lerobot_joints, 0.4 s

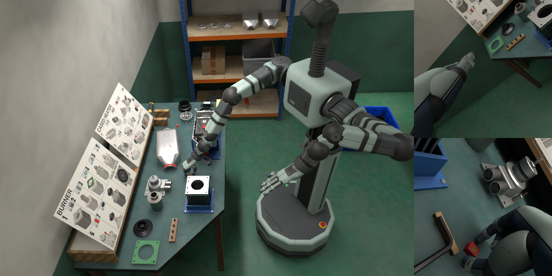R joints 86 -3 1 56 8 7 10, 638 -194 792, 1 0 -100, 99 -15 1, 12, tips 13 22 104, 13 57 105, 5 37 63, -9 34 55. L joints 152 74 50 118 68 -6 -60, 453 329 1153, -1 0 -100, -97 26 1, 25, tips 46 -87 63, 22 -121 81, 4 -129 85, -15 -122 82. Torso joints 823. Base. Camera 959 849 2060, -29 -67 -68, -89 45 -7
{"right_j1.pos": 86.3, "right_j2.pos": -3.0, "right_j3.pos": 0.7, "right_j4.pos": 56.0, "right_j5.pos": 7.6, "right_j6.pos": 6.8, "right_j7.pos": 9.9, "right_grip.pos": 15, "right_thumb_x.pos": 12.9, "right_thumb_y.pos": 22.0, "right_thumb_z.pos": 104.0, "right_index_x.pos": 12.9, "right_index_y.pos": 56.6, "right_index_z.pos": 105.5, "right_middle_x.pos": 5.5, "right_middle_y.pos": 36.8, "right_middle_z.pos": 62.7, "right_ring_x.pos": -8.7, "right_ring_y.pos": 33.7, "right_ring_z.pos": 55.3, "left_j1.pos": 151.6, "left_j2.pos": 74.1, "left_j3.pos": 49.9, "left_j4.pos": 118.4, "left_j5.pos": 67.9, "left_j6.pos": -5.8, "left_j7.pos": -60.2, "left_grip.pos": 31, "left_thumb_x.pos": 46.4, "left_thumb_y.pos": -87.4, "left_thumb_z.pos": 62.5, "left_index_x.pos": 22.2, "left_index_y.pos": -121.2, "left_index_z.pos": 80.9, "left_middle_x.pos": 3.7, "left_middle_y.pos": -129.0, "left_middle_z.pos": 85.4, "left_ring_x.pos": -14.7, "left_ring_y.pos": -121.6, "left_ring_z.pos": 81.7, "t1.pos": 823.2, "forward.pos": 0.0, "left.pos": 0.0, "turn_left.pos": 0.0}

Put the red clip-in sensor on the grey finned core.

{"right_j1.pos": 86.2, "right_j2.pos": -3.0, "right_j3.pos": 0.7, "right_j4.pos": 55.8, "right_j5.pos": 7.6, "right_j6.pos": 6.7, "right_j7.pos": 9.8, "right_grip.pos": 5, "right_thumb_x.pos": 12.9, "right_thumb_y.pos": 26.8, "right_thumb_z.pos": 104.7, "right_index_x.pos": 13.4, "right_index_y.pos": 48.3, "right_index_z.pos": 105.6, "right_middle_x.pos": 5.5, "right_middle_y.pos": 36.8, "right_middle_z.pos": 62.1, "right_ring_x.pos": -8.7, "right_ring_y.pos": 33.6, "right_ring_z.pos": 55.0, "left_j1.pos": 151.6, "left_j2.pos": 74.0, "left_j3.pos": 49.9, "left_j4.pos": 118.3, "left_j5.pos": 67.8, "left_j6.pos": -5.8, "left_j7.pos": -60.2, "left_grip.pos": 31, "left_thumb_x.pos": 46.7, "left_thumb_y.pos": -87.8, "left_thumb_z.pos": 62.8, "left_index_x.pos": 22.3, "left_index_y.pos": -122.4, "left_index_z.pos": 79.9, "left_middle_x.pos": 3.8, "left_middle_y.pos": -129.3, "left_middle_z.pos": 85.2, "left_ring_x.pos": -14.9, "left_ring_y.pos": -121.4, "left_ring_z.pos": 81.8, "t1.pos": 823.2, "forward.pos": -0.1, "left.pos": 0.0, "turn_left.pos": 0.0}
